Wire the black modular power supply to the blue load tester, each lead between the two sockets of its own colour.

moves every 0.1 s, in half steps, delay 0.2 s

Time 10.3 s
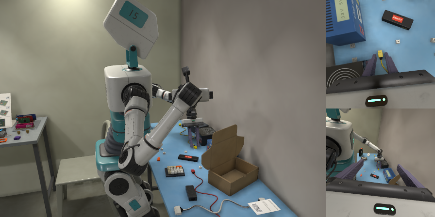C519 R527582517511532594599495491128e471618450 L545696624508592462402500480016e479623693

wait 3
L499480506500498500500
L498460511500496500500
L495452515504486502500
L495456515506476506500
L497470514507468507500
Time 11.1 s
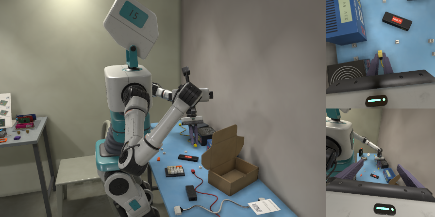C519 R527582517511532594599495491128e471618450 L545690626509592462403500477015e478620696

L497484509506464506500
L495490508508462505500
L495492508507462503500
L497494509505462504500
L497496509505462504500
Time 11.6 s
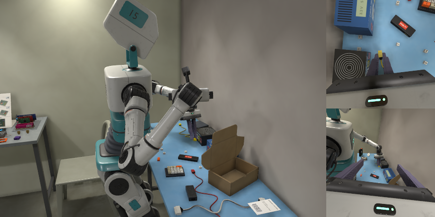C519 R527582517511532594599495491128e471618450 L544684629515595472415498448015e477618697

L495494508506462501500
L497494507504462500500
L497496509503460501500
L495498508503460501500
L495498508503462498500
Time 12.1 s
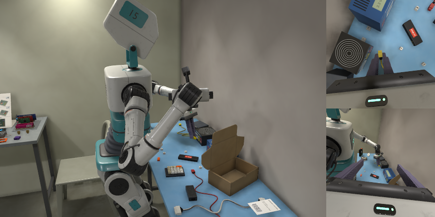C519 R526582517511532594599495491128e471618450 L543682631522596483439500421015e476619697

L497496507502462496500
L495496508501462497500e499504498
L495498508501462497500e501504497
L495500508501462494500
L495502508500462493500
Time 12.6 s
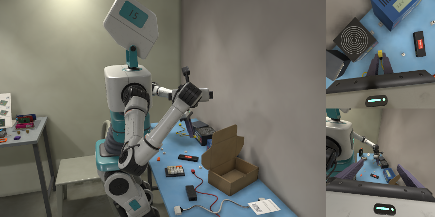C519 R527582517511532594599495491128e471618450 L542682633527596492468502405015e476620697

L497500507500462493500
L498500508498462494500
L498504508497462492500
L501508509499464491500
L508518509500474493500
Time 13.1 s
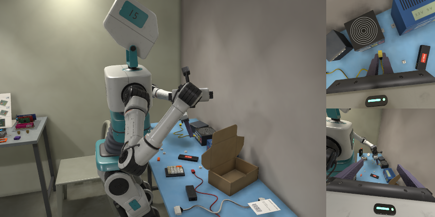C519 R527582517511532594599495491128e471618450 L541682636534594504507502400015e475625694

L517528508500484496500
L525526510498492497500
L529516508499498498500
L519506504
hold
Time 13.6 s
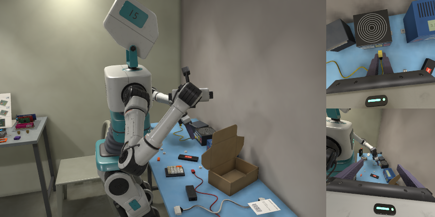C519 R527582517511532594599495491128e471618450 L545687638538592510525500403015e475628692

hold
L500500500
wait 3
L503500501
L507502503
L510500505
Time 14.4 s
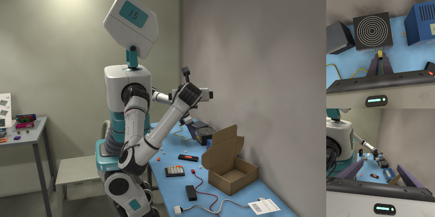C519 R527582517511532594599495491128e471618450 L547688638538592510524500403015e476628691

L512500504
L511500502
L512500504499500498500
L517500504
L520500506501500494500
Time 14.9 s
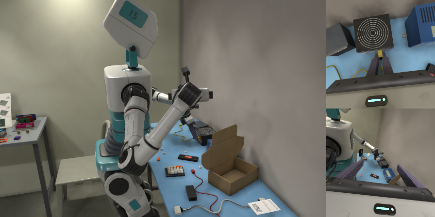C519 R526581517511532594599495491128e471618450 L548688639537592509524500403015e476628691

L526500507
L528498506500500493500
L529498508502500492500
L529498508501500490500
L534496509501500490500
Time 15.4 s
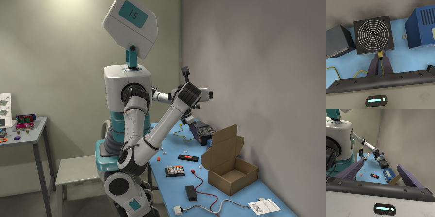C519 R526581517511531594599495491128e471618450 L550688640538592510524500403015e477628691

L540496510502500489500
L544496512
L549496513501500487500
L555494515502500484500
L503504501500500500500
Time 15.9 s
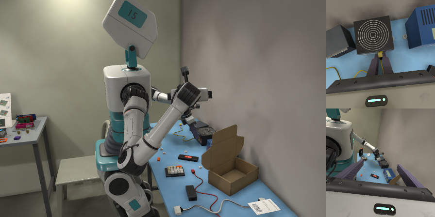C519 R526581517511531594599495491128e471618450 L550688640537592510524501403015e477628691

hold
hold
hold
hold
L506504501
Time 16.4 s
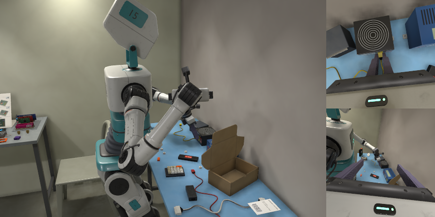C519 R526581517511532594599495491128e471618450 L550688640537592510524501403015e477628691

L504504500
L499504498
L493504497
L491504497
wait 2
L500500500500500500500
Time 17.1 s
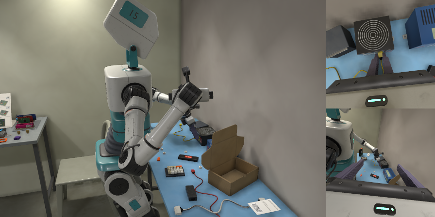C519 R527582517511532594599495491128e471618450 L550688640539592510524501403015e476628691

hold
hold
hold
L500500500500500500511
hold
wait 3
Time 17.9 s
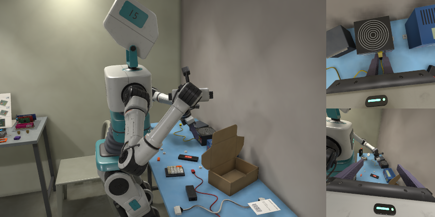C519 R527582517511532594599495491128e471618450 L550688640539592510524501403017e476628691

hold
L494494499499500503500
L486480497
L482464502499496503513
L478454514498490504500
L480450532498484504500
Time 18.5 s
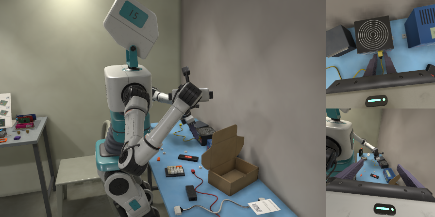C519 R527582517511532594599495491128e471618450 L548685639538592510524501403026e476627692

L479458552498474504500
L479466566496466505500
L479472573497464507500
L479476573499462506500
L480482572498462504500
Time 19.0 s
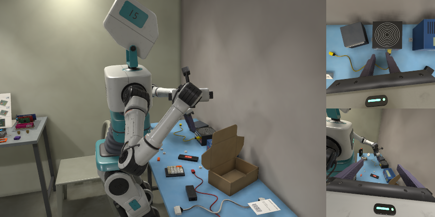C519 R527582517511531594599495491128e471618450 L542674652531594515545499411039e472622698

L480488572499464503500
L480492572502464503500
L479496571501462502500
L479502573501462502500
L479508573503464501500
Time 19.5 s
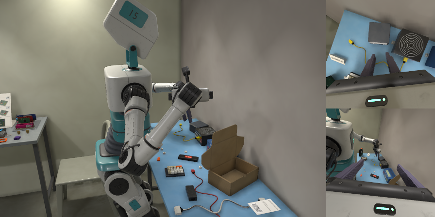C519 R527582517511532594599495491128e471618450 L537670671522595523573500432039e465618703

L480512572504464500500
L480516572504464500500
L479522571504464500500
L479526571505464497500
L480532572507464496500
